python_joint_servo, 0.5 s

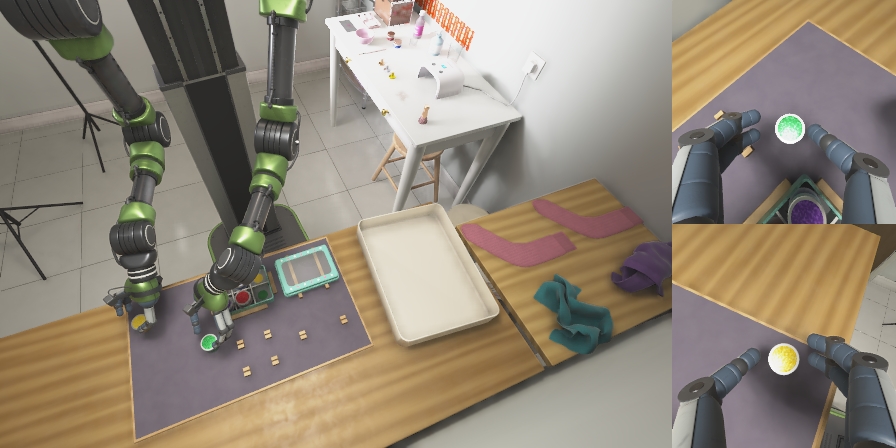R joints 16 -18 112 0 -49 125, 428 -395 878, 13 -57 -81, -91 -39 14, 52, tips 0 -35 145, 12 33 147, -12 34 146. L joints -37 25 62 44 -70 48, 554 -234 882, 46 -42 -78, -79 -60 -15, 51, tips 0 35 145, 12 -34 146, -12 -34 146. Torso joints 711. Base. Camera 894 -72 1751, -48 27 -84, 45 89 3
right.servo_j([0.277, -0.316, 1.952, 0.007, -0.847, 2.187])
right.gripper.move(0.052)
right.move_thumb(0.000, -0.035, 0.145)
right.move_index(0.012, 0.033, 0.147)
right.move_middle(-0.012, 0.034, 0.146)
left.servo_j([-0.643, 0.430, 1.075, 0.771, -1.214, 0.834])
left.gripper.move(0.051)
left.move_thumb(0.000, 0.035, 0.145)
left.move_index(0.012, -0.034, 0.146)
left.move_middle(-0.012, -0.034, 0.146)
torso.move(0.711)
base.move(0.000, 0.000, 0.000)

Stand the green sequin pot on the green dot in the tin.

right.servo_j([0.281, -0.315, 1.950, 0.007, -0.846, 2.185])
right.move_index(0.012, 0.034, 0.147)
right.move_middle(-0.012, 0.034, 0.147)
left.servo_j([-0.662, 0.469, 0.995, 0.784, -1.168, 0.813])
left.gripper.move(0.052)
